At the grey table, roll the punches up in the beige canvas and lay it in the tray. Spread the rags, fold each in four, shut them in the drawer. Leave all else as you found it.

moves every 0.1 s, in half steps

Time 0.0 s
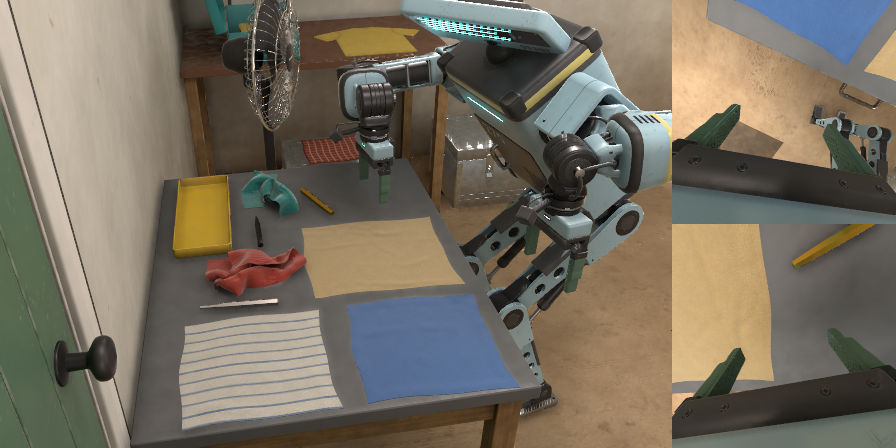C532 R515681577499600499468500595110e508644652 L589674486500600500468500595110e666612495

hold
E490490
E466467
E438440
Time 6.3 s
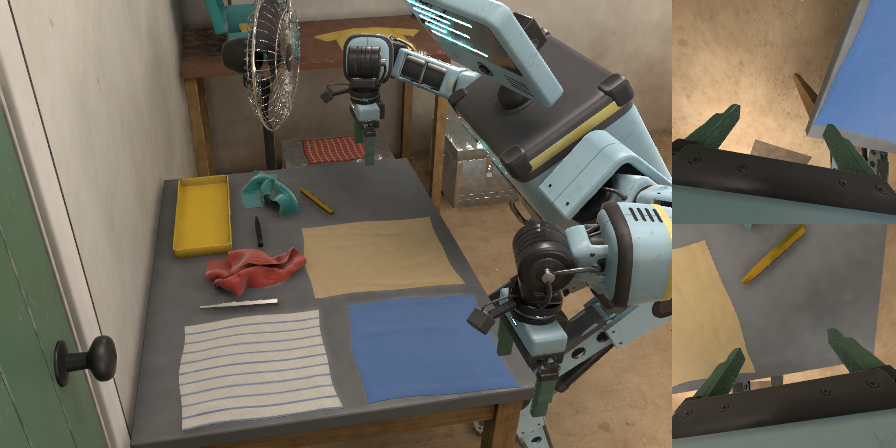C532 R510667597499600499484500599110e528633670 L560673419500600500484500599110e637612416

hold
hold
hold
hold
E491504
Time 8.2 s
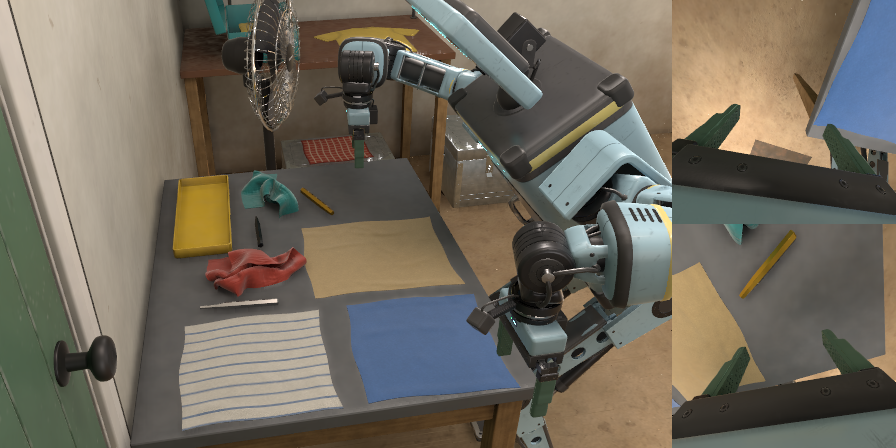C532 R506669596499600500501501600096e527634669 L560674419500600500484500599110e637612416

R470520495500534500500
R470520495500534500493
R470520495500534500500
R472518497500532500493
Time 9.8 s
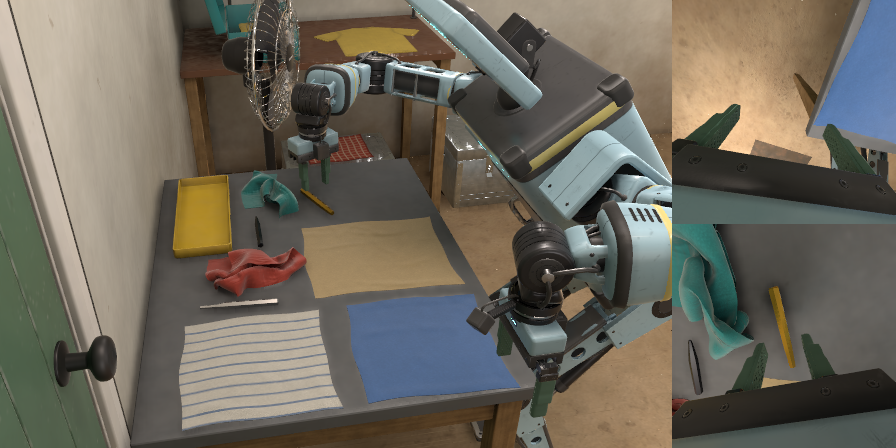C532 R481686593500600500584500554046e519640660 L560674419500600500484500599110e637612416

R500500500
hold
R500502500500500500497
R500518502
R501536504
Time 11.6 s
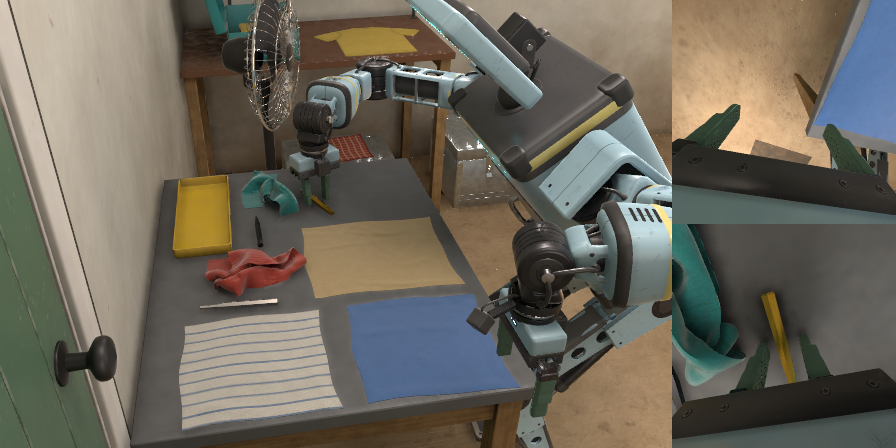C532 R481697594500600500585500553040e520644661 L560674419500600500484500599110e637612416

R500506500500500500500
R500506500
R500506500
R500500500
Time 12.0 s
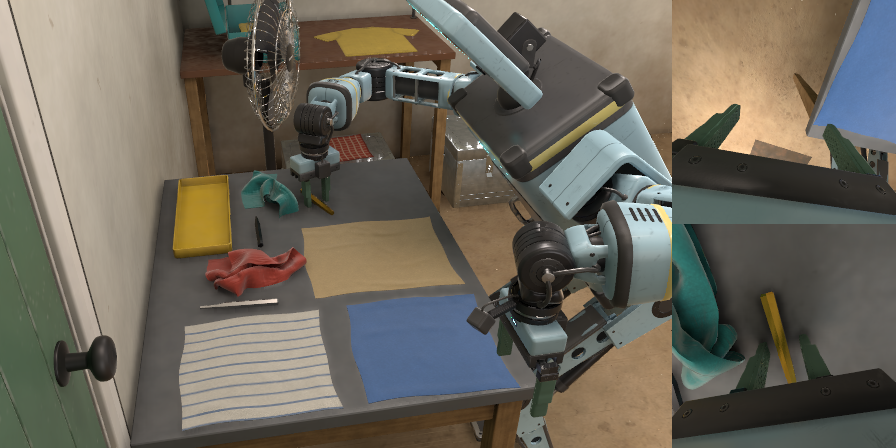C532 R481698594500600500585500553040e520645661 L560674419500600500484500599110e637612416

hold
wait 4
R500500500500500500496
R500498500
R500498500500500500496
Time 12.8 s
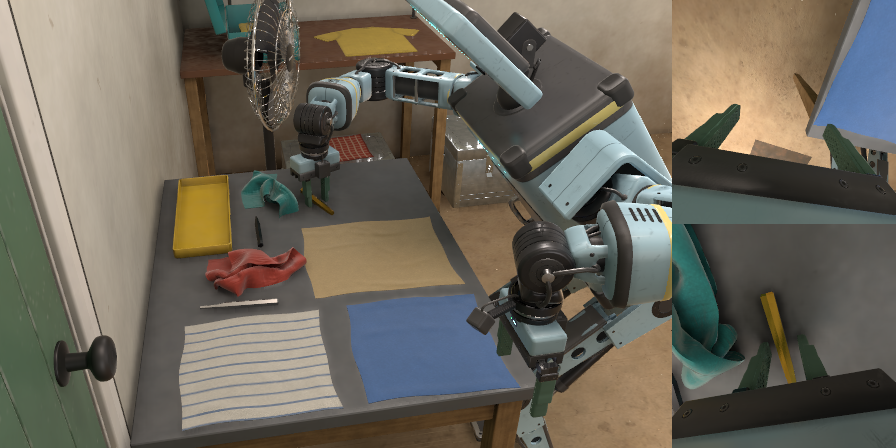C532 R481698594500600500585500553032e520645661 L560674419500600500484500599110e637612416

hold
R500500500500498498496
hold
R500500500500500500496
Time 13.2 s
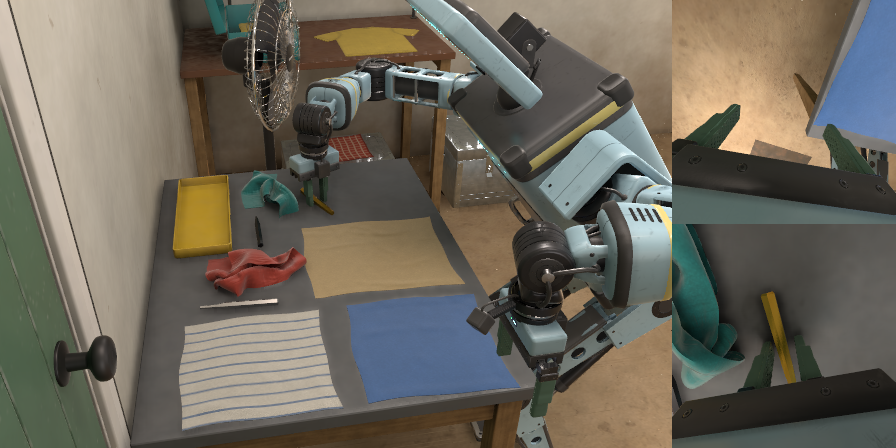C532 R481698594500600500584499554024e520645661 L560674419500600500484500599110e637612416

hold
R500500500500500500496
hold
R500500500500500500496
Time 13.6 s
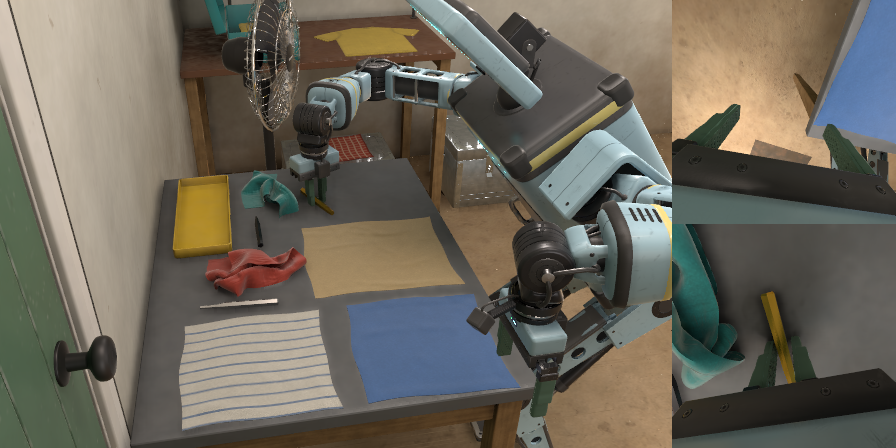C532 R481698594500600500584500554016e520645661 L560674419500600500484500599110e637612416

hold
R500496500500500500496
R500478498500502500500
R501458496500502500496
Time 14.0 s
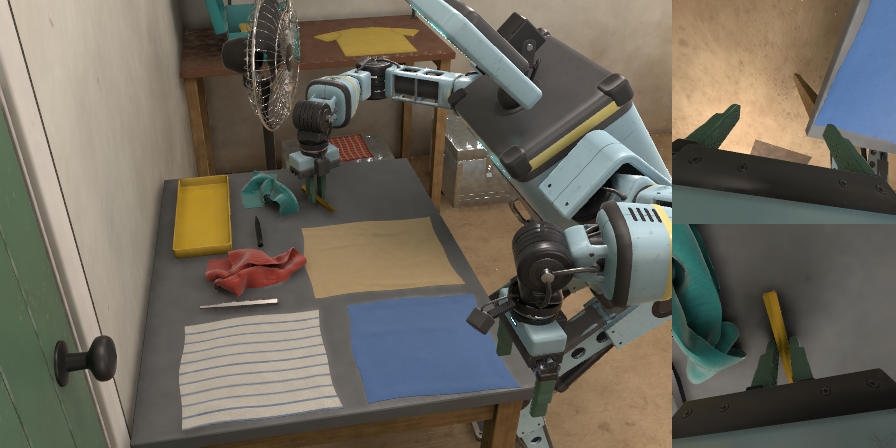C532 R481695594500600500585500553016e520644661 L560674419500600500484500599110e637612416

R501452492500502500500
R504456488500504500500
R505466485
R507478481500504500500
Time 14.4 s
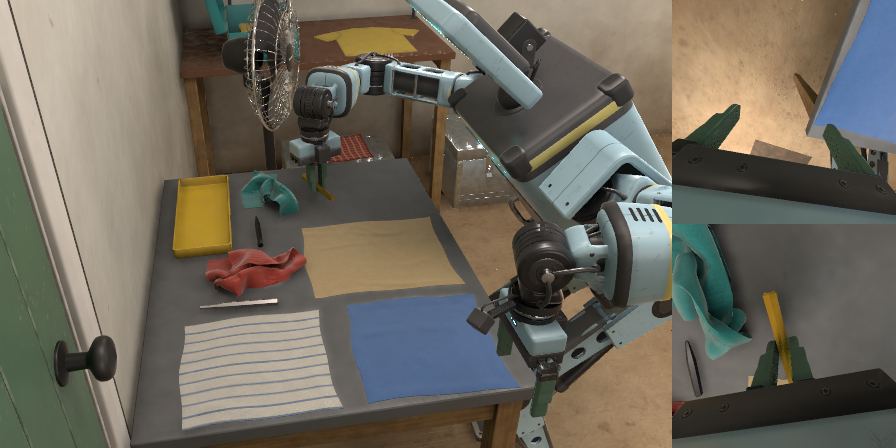C532 R482686591500600500586500551016e519640659 L560674419500600500484500599110e637612416

R509488473498508500500
R511496461500512500500
R515500444500514500500
R520500430500514500500
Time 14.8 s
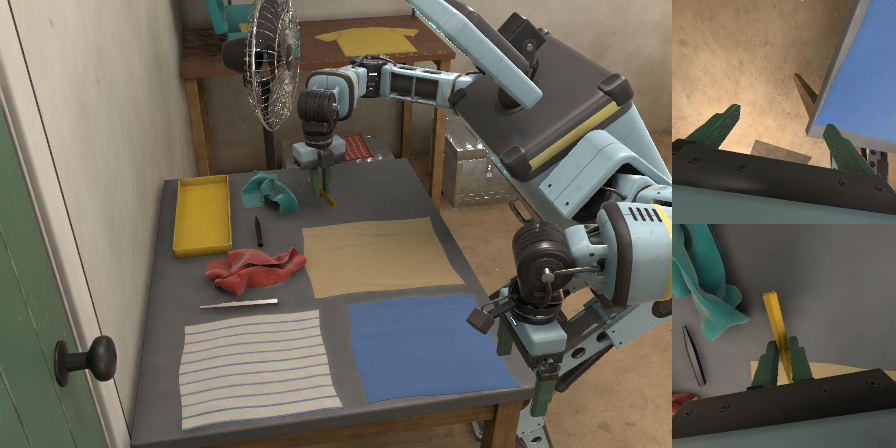C532 R485685581500600500590500543016e515640653 L560674419500600500484500599110e637612416

R524498419500514502500e471494440
R527498411500514502500e471492432
R528500407500514500500e472492424
R528500407500514500500e476494423
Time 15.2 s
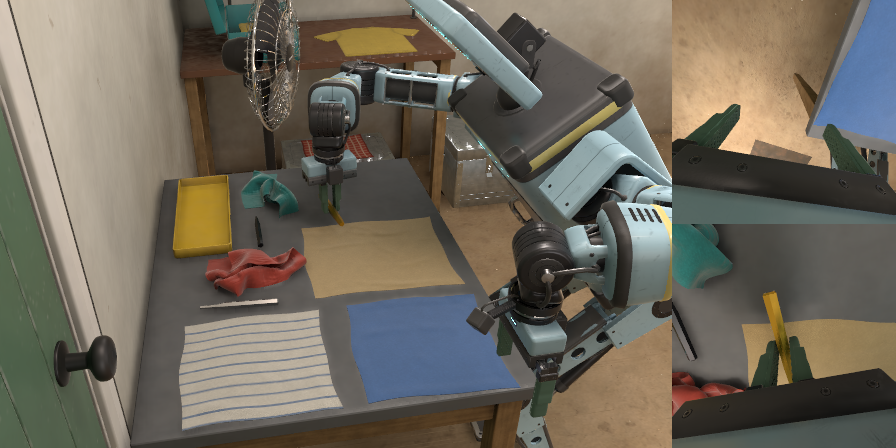C532 R491685561500600500594500533016e509639638 L560674419500600500484500599110e637612416

R525498411498514500500e481496422
R524498419498516500500e486500429
R522500431500516500500e490498438
R517500444500512500500e494496448
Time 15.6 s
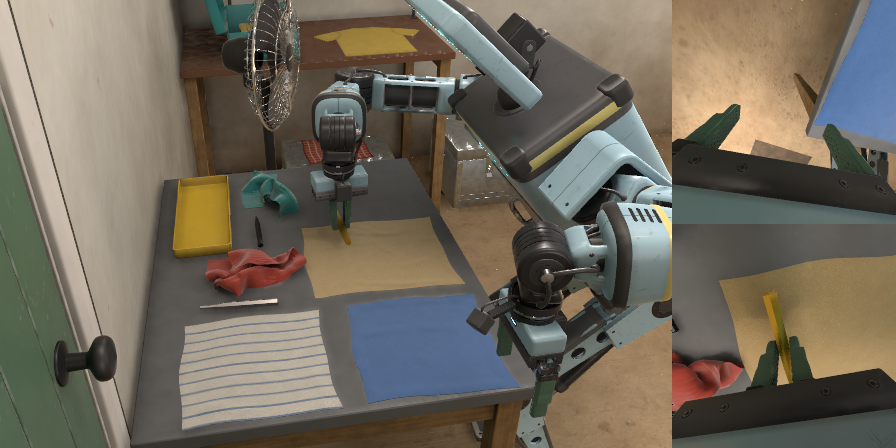C532 R496686544500600500598500522016e506638622 L560674419500600500484500599110e637612416

R513504460500508500500
R509510469
R509520473500504500500
R508526477
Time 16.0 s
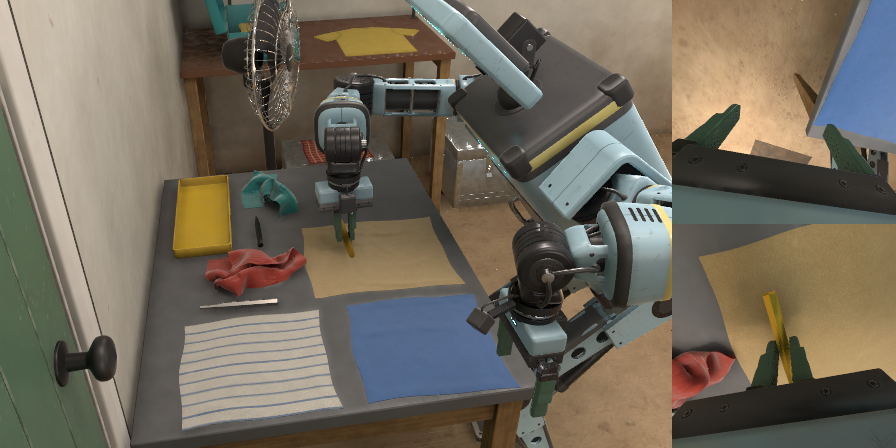C532 R499689537500600500598500518016e505639615 L560674419500600500484500599110e637612416

R507532481500502500500
R506532487498502502500
R503518492498502502500
R502506498
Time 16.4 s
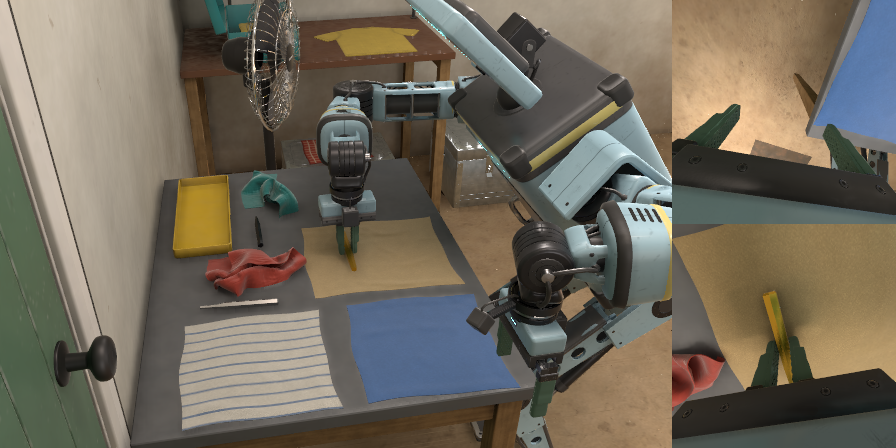C532 R499694535499600499599501516016e505642612 L560674419500600500484500599110e637612416

hold
hold
R497504504
R497508506502500498500
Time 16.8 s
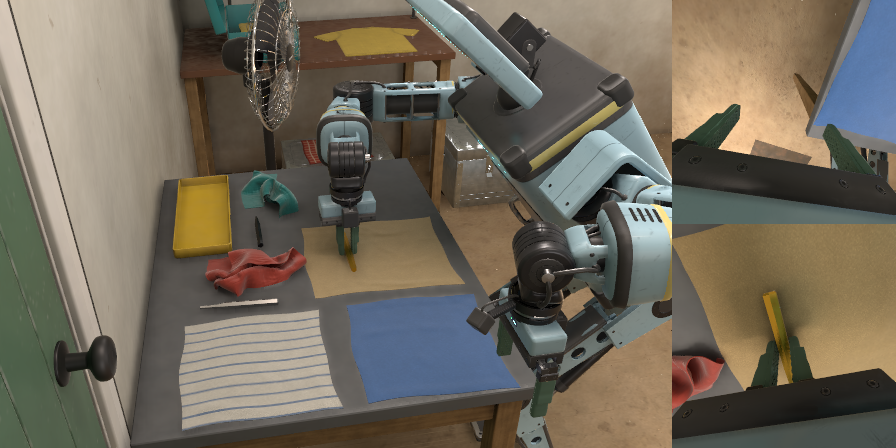C532 R499695535500600499599500516016e505643612 L560674419500600500484500599110e637612416

R497510506
R499508504
R499504504
R500502502
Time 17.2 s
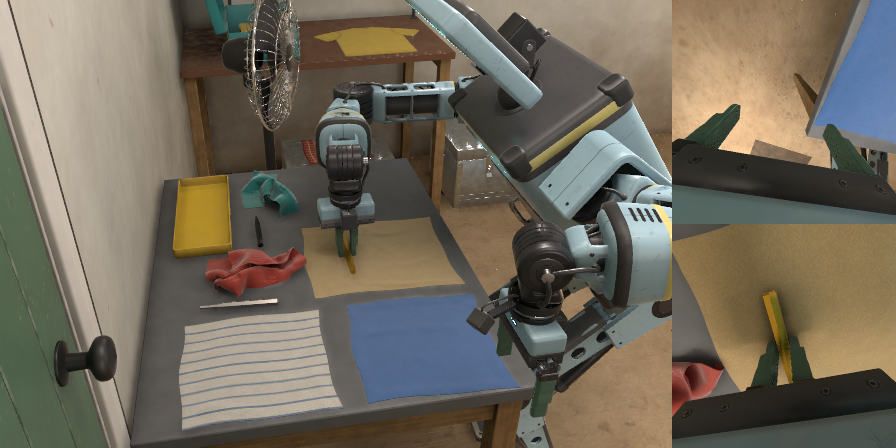C532 R499697536500600500599500516016e505644613 L560674419500600500484500599110e637612416

hold
hold
hold
R500500500500500500514
hold
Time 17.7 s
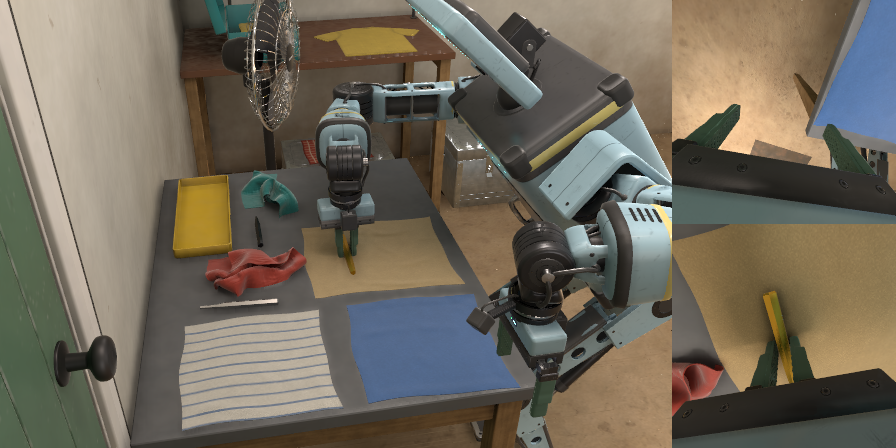C532 R499697536500600500599500516024e505644613 L560674419500600500484500599110e637612416

hold
hold
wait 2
R500482498
R500464500500498500503
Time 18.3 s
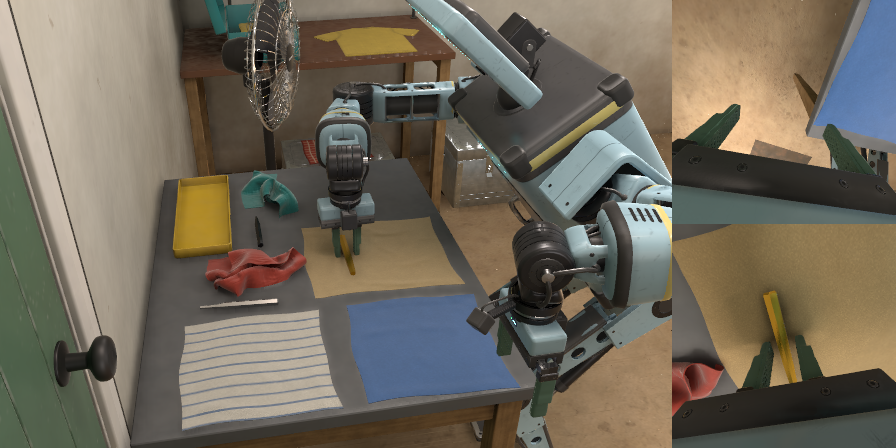C532 R499695536500600500599500516030e505643613 L560674419500600500484500599110e637612416

R500460500
R500466500500500500500
R498468502
R495472503
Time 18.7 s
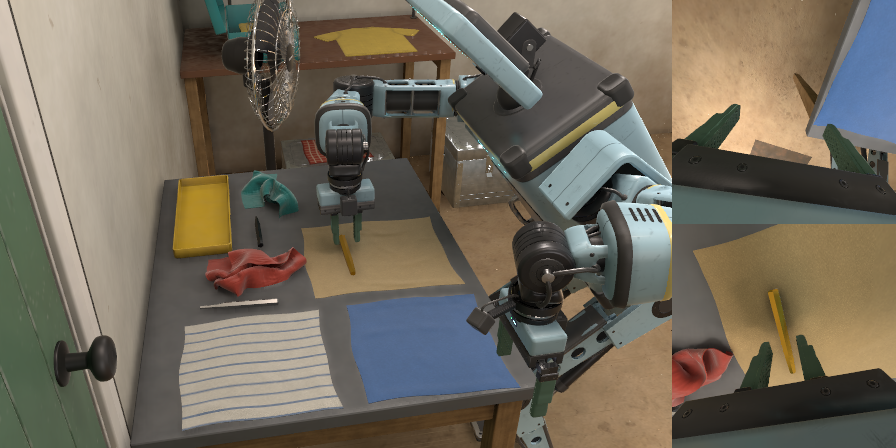C532 R499687536500600500599500517033e505639613 L560674419500600500484500599110e637612416

R484476510
R468480521
R447482536
R429482547500500500503
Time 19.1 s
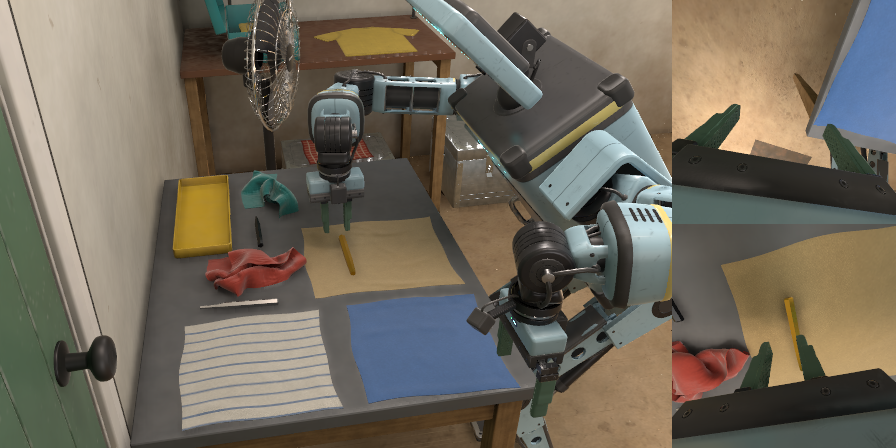C532 R494683539500600500599500517033e505637616 L560674419500600500484500599110e637612416

R416484553
R412488554
R417492547
R427496538
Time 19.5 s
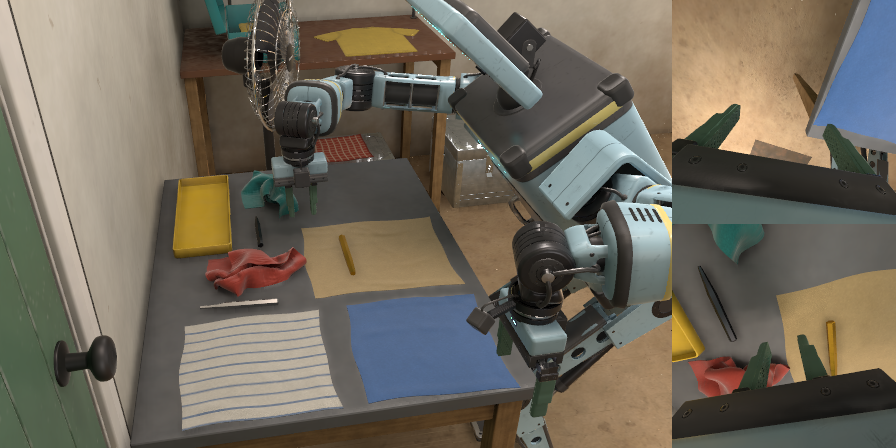C532 R476680551500600500599500517036e506636621 L560674419500600500484500599110e637612416

R437500528
R446504521500500502503
R451508516
R451514514
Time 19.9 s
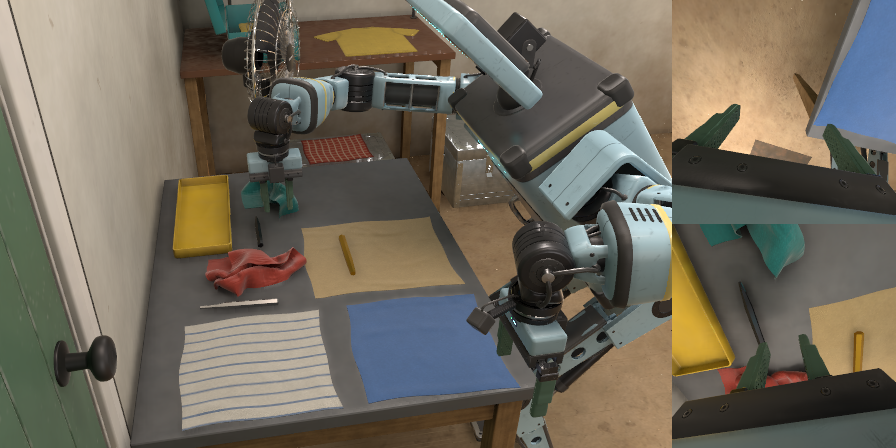C532 R461680557500600500599500517039e506636619 L560674419500600500484500599110e637612416

R453518512
R458522511
R461524506
R465524502
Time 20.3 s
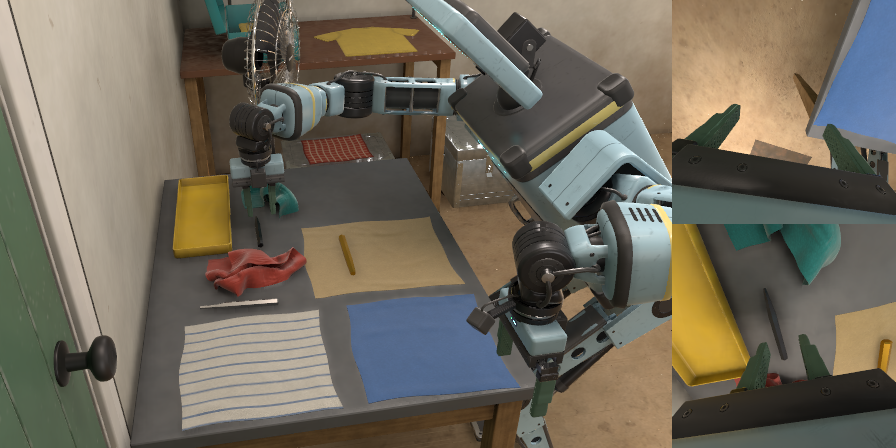C532 R451685560500600500599500517039e505638614 L560674419500600500484500599110e637612416

R480516499
hold
hold
hold
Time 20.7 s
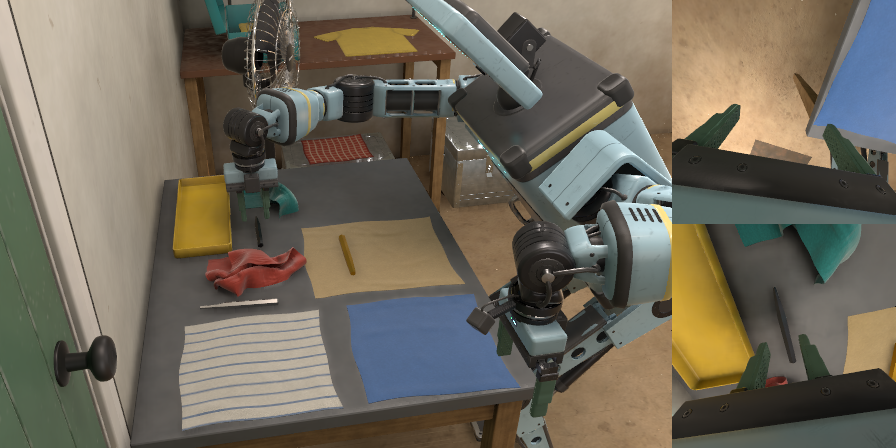C532 R449687559500600500599500517039e505639612 L560674419500600500484500599110e637612416

R500510500
R502520500500500500497
R502526500
R502524500500502500497
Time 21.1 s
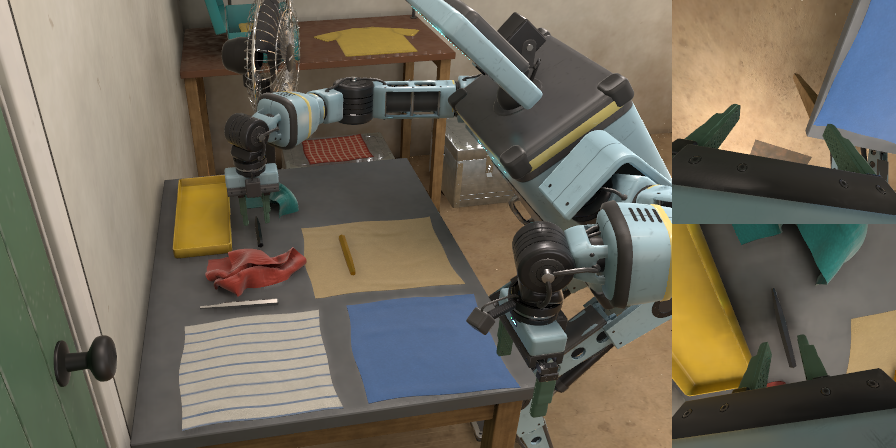C532 R449690559500600500599500517036e505641612 L560674419500600500484500599110e637612416

R502524500
R502524500
R502526500
R502522500
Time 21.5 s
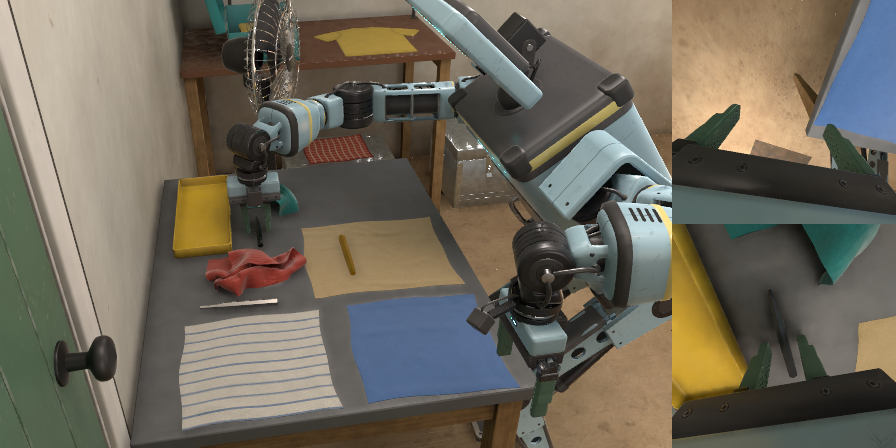C532 R449695559500600500599500516035e505644613 L560674419500600500484500599110e637612416

R502514500500500500497
R500504500500500500497
R500500500
hold
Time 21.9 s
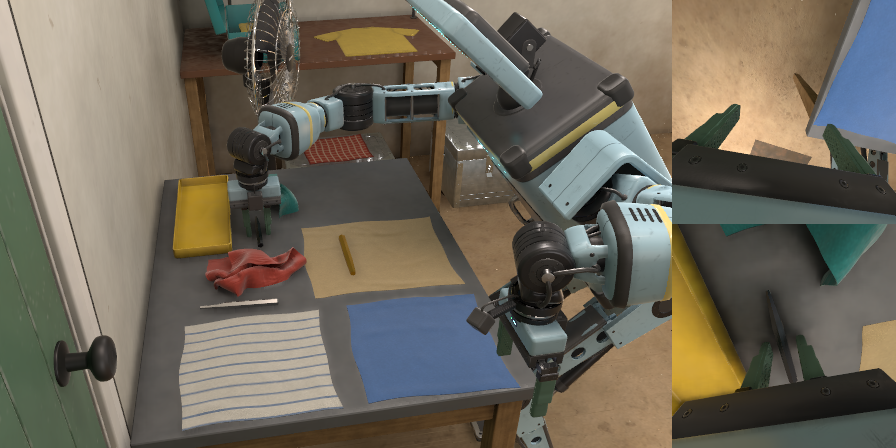C532 R449698560500600500599500516032e505644613 L560674419500600500484500599110e637612416

R500500498500500500496
hold
R500498498500498498496
hold
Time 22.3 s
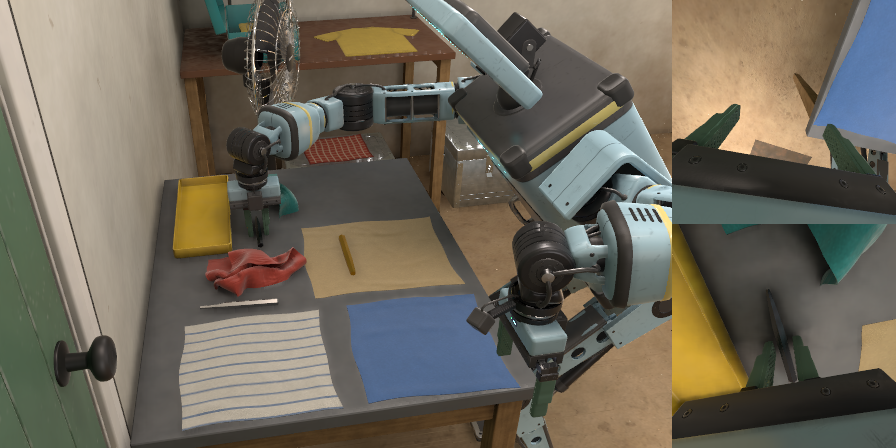C532 R449697559501600500599499517024e505644612 L560674419500600500484500599110e637612416

R500500500500500500496
hold
R500500502500500500496
R500500500
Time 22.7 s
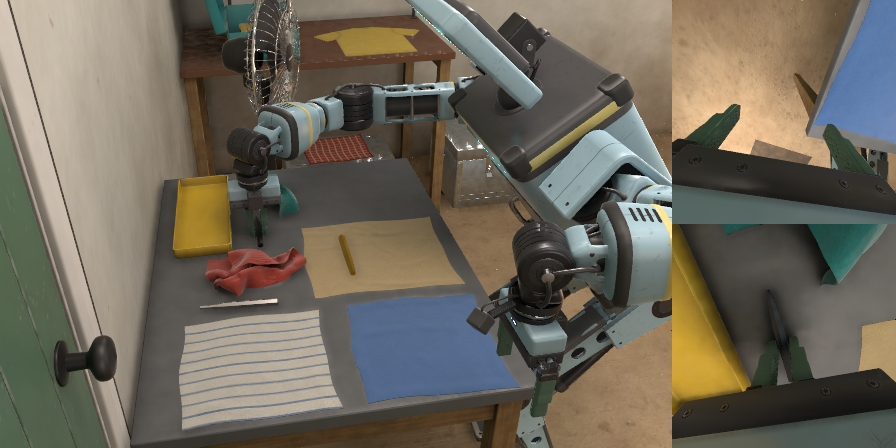C532 R449697559500600500599500517016e505644612 L560674419500600500484500599110e637612416

R500500500500500500496
hold
R500500500500500500496
R500496500 L494500501500500500496
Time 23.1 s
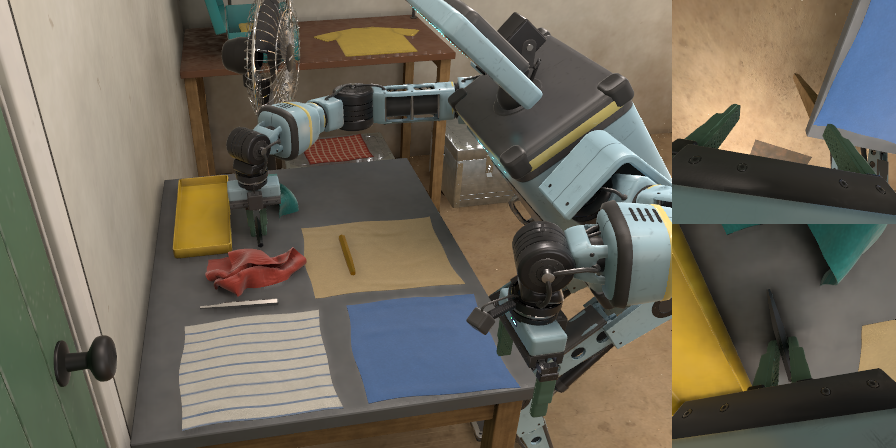C532 R449697559500600500599500517014e505644612 L560674419500600500484500599109e637612416

R502478500500500500496 L469500505
R502456498 L442498509500500502497
R502454498500502500500 L434498509
R503460496 L439500512500500502500e433574466
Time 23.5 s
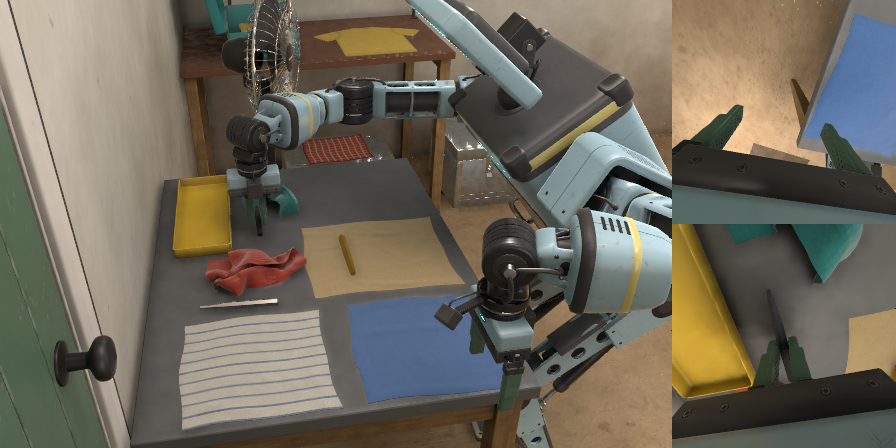C532 R450689559500600500599500516014e505641613 L548673421499600500484500599103e627620410

R504470499 L452500510499498504496
R504480499 L465500504e467524490
R504490499 L473500506e477466504
R502492498 L472498510e478448509
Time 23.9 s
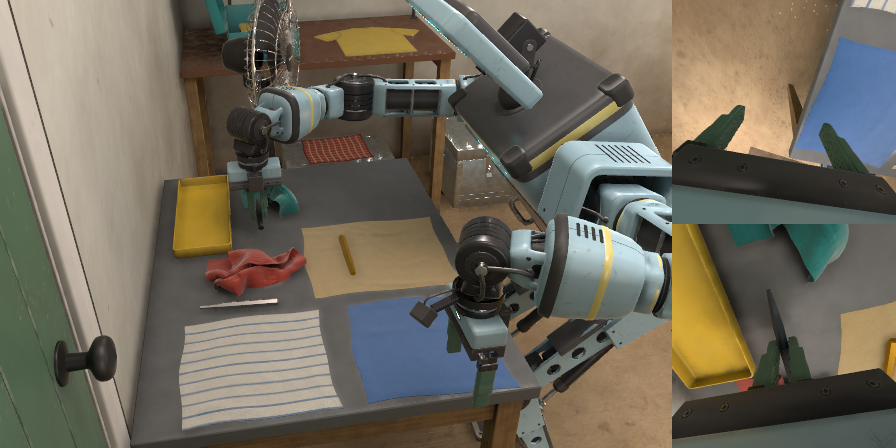C532 R451685559500600500599500516014e505639613 L541673423498600500483500599099e618625408

R502492500 L472498510e478450511
R502492498 L472498508500500502494e478456511
R509494495 L462498512499500504500e467450515
R520496491 L442498521499502504493
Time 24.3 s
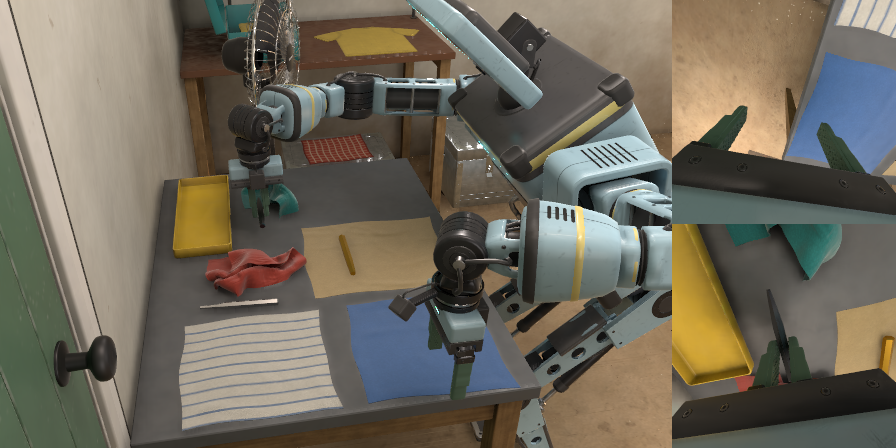C532 R452684558500600500599500516014e505638613 L533673425496600500483500599087e612614410

R536500488 L427500526499502506500
R552500482e502494527 L424500532499502506494
R565500474500500500500 L423500536499502506500
R576498470 L422498540499502506494
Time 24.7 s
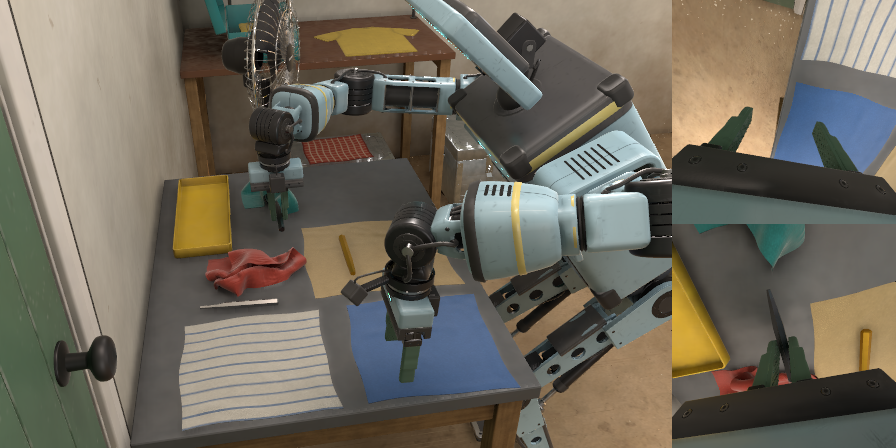C532 R465684553500600500599500516014e505637618 L516673433493600499485500599074e596603416

R584500467 L422498542499500506500
R587500466 L422498544499500506494
R589498466 L423500546499502506500
R587498466 L427500549499502506493
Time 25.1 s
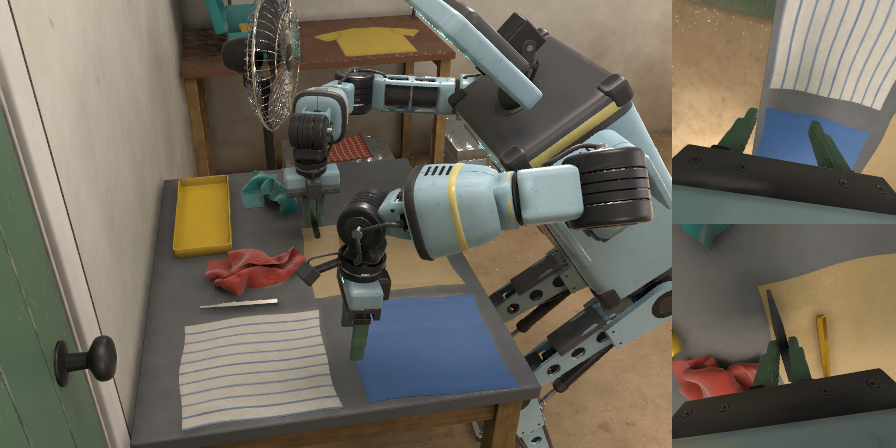C532 R484684546500600500599500516014e506638620 L499673443490599498486501599062e579598425

R578498468 L429500549e439512526
R572498469 L431498551499500506494e439532516
R559500473 L435500550499502506500e443538515
R548500480 L437500552499502506494e444534521
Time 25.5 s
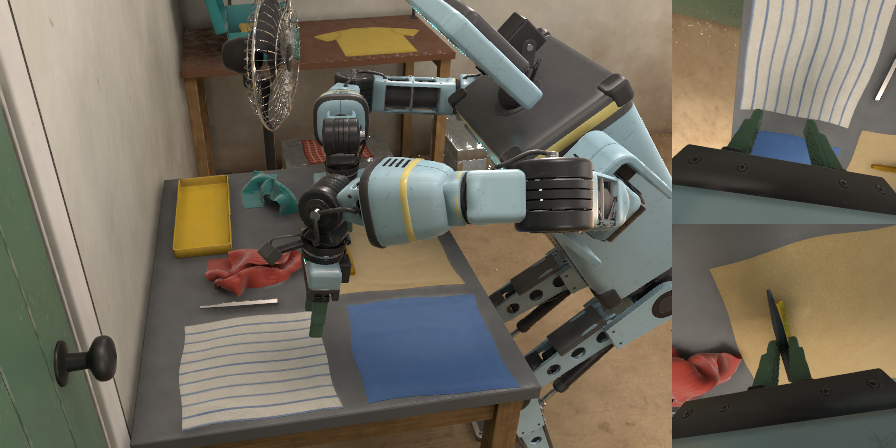C532 R499684540500600500599500516014e505637617 L484673454486599497487501599049e565603430

R535502486 L438502557499500506500e445534525
R524504488 L441502561499502506495e445540527
R515508492 L455504551499502504500e455534525
R507506495 L473502530499500504500e475518516
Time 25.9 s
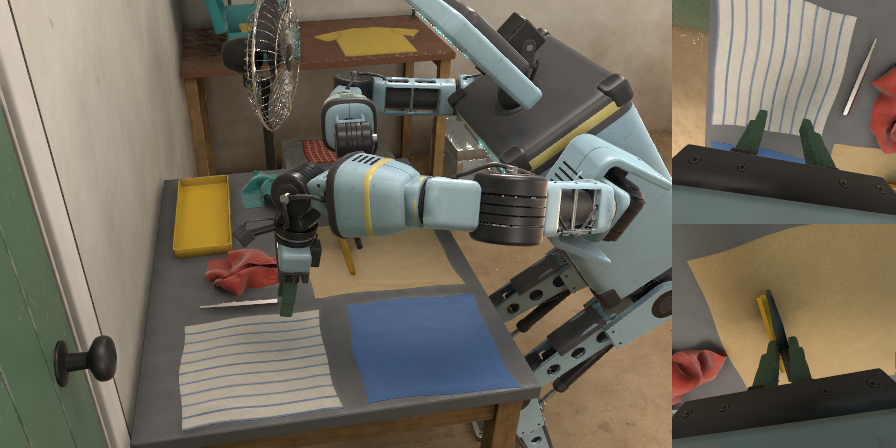C532 R504686538500600500599500516014e505638615 L472674466483599497487501599044e553611436

R503504496 L485500520e485516508
R502504498 L487502516e489514506
R502504498 L487504516500502502500e487520504
R504506499 L487502518e486530502
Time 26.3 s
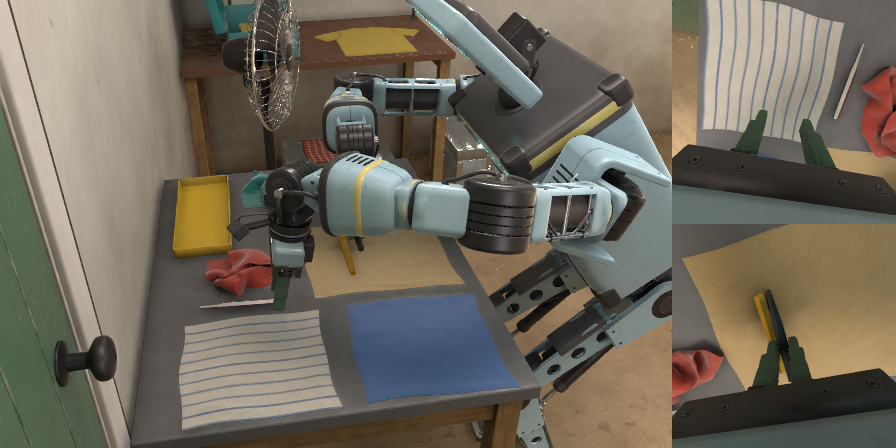C532 R504687537500600500599500516014e505638614 L469674470481598497488501599044e549615438

R504506499 L487502518e482546501
R504504499 L486502522500502502500e478570498
R504504499e500502500 L489504516500502502494e478584498
R507512495e501506496 L495504503500498502500e487560496
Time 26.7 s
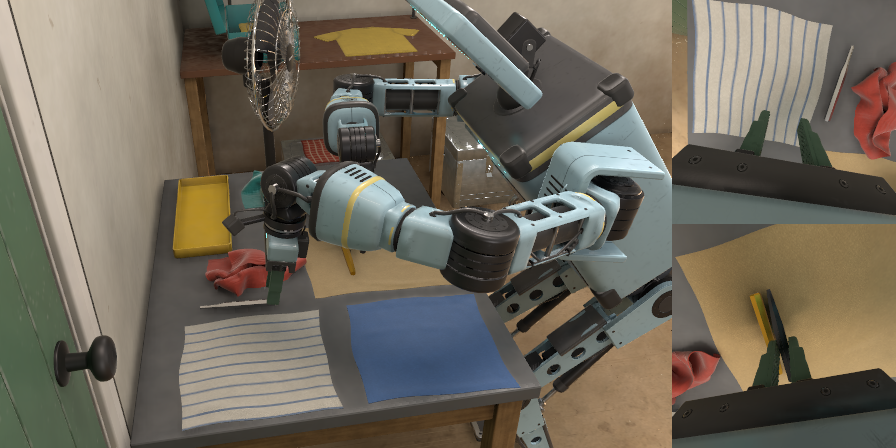C532 R505688537500600500599500516014e505639614 L467674473480598497489501599038e545629438

R509522493
R507516497 L500498500500500500500
L500498500
hold
hold
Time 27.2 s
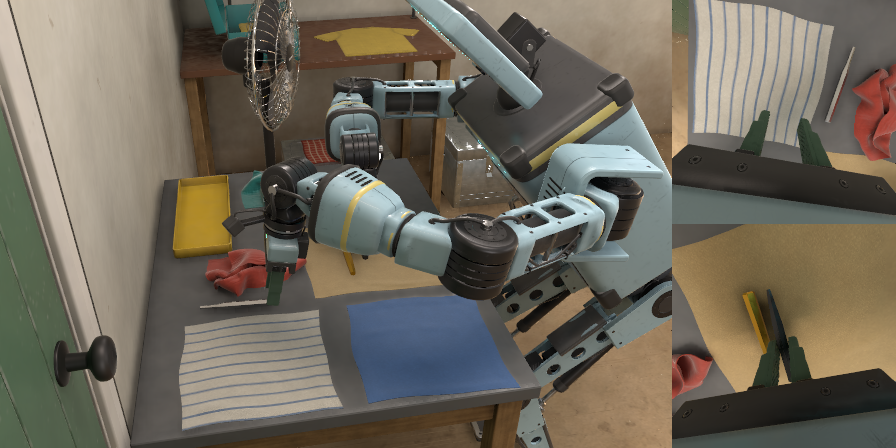C532 R506691536500600500599500516014e505641613 L467674473480598496488501599038e545631438

R500504500
R500510500
R500514500
R500514498
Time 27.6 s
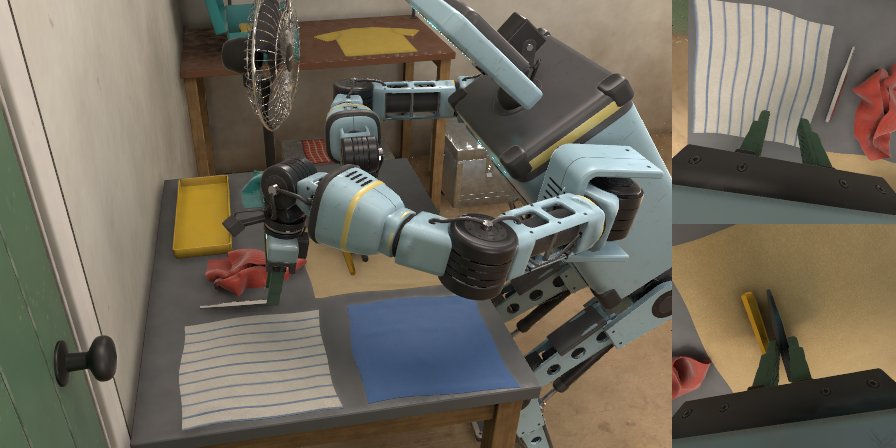C532 R506692536500600500599500516014e505642613 L467674473480598497488501599038e545631438

R500514498
R502514498500498502500
R502514500
R500512500
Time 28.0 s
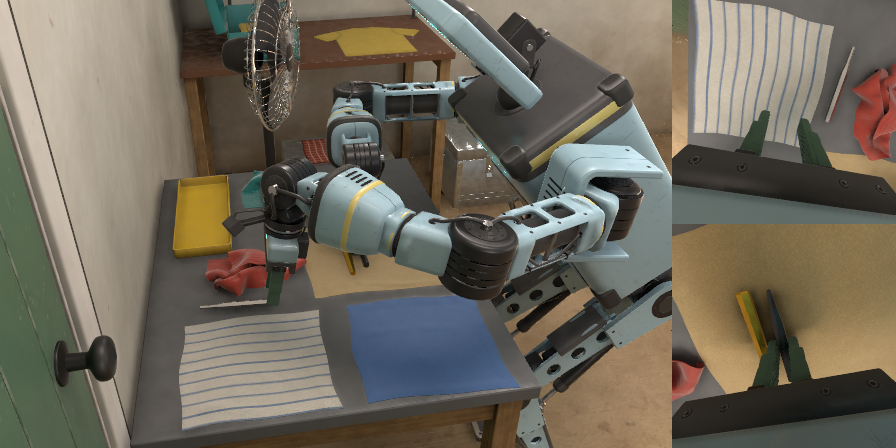C532 R507696536499600500599500517014e505643613 L467674473480598497488501599038e545631438

hold
hold
hold
R502500500500500500510
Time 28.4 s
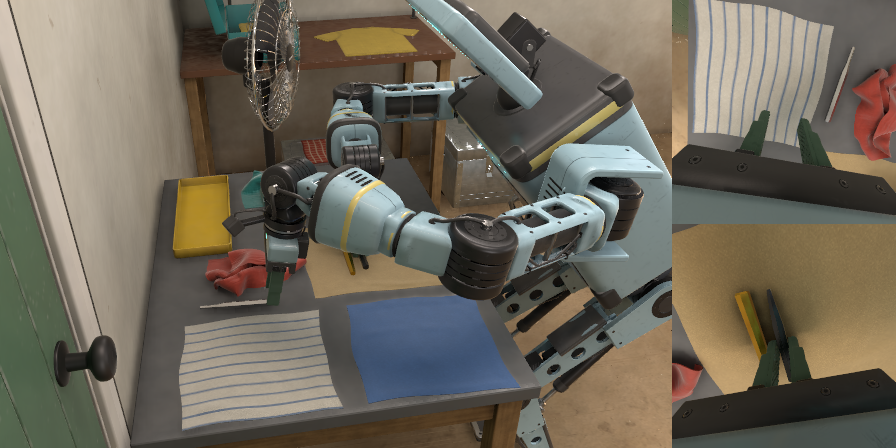C532 R506697536499600500599500517014e505644613 L467674473480598497488501599038e545631438

R502500500498502498506
hold
R500502500500500500500
hold
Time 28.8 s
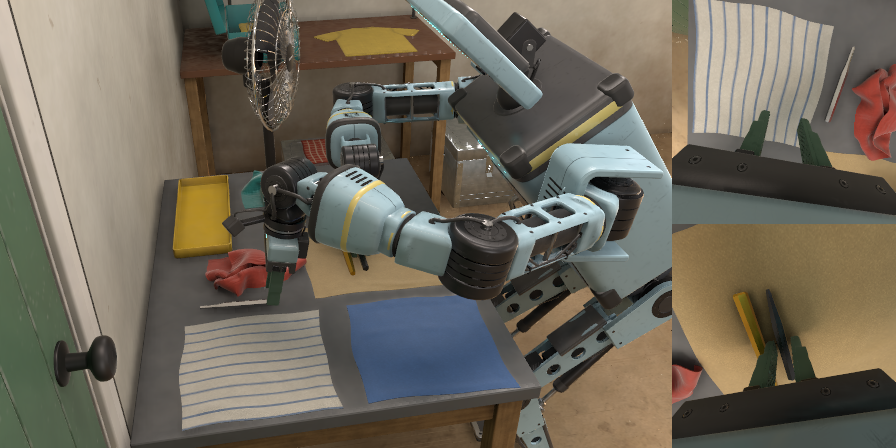C532 R507697536500600500599500516020e505644613 L467674473480598497488501599038e545631438

R500500500
hold
hold
R500484502
R500470502
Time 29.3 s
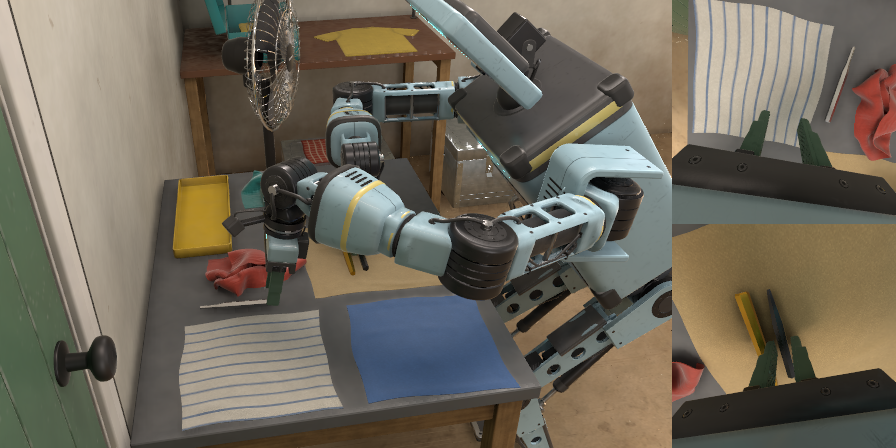C532 R507695536500600500599500517020e505643613 L467674473480598497488501599038e545631438

R500466502
R500468500500500500503
R498470502
R497474504
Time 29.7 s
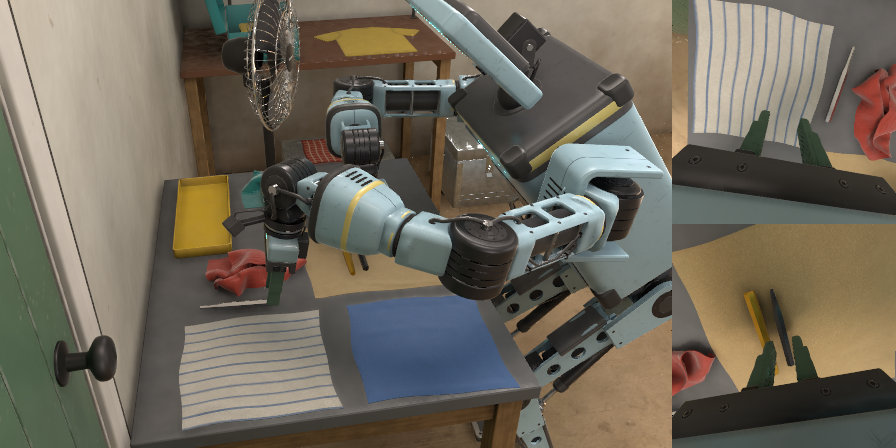C532 R506688536500600500599500517023e505640614 L467674473480598497488501599038e545631438

R497476508
R496480513500500500505
R494480525
R490480535502500500503
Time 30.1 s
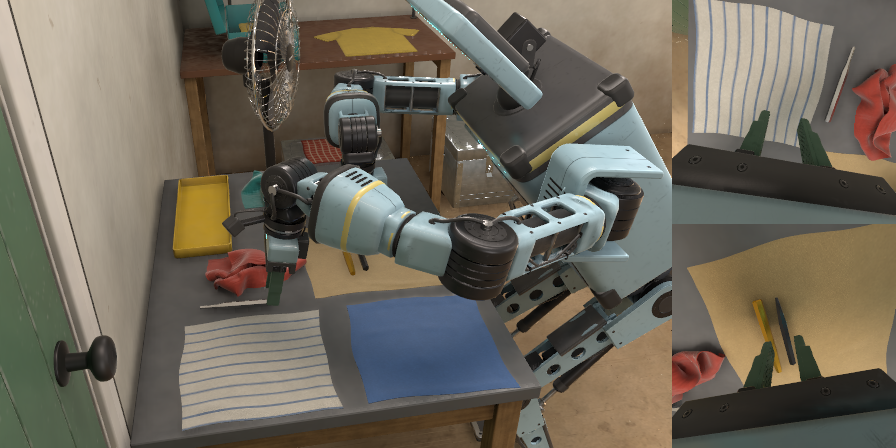C532 R505683541500600500599500517031e505637617 L467674473480598497488501599038e545631438

R486482546
R485484554500500500503
R483484564
R480486572500500498503e513488565
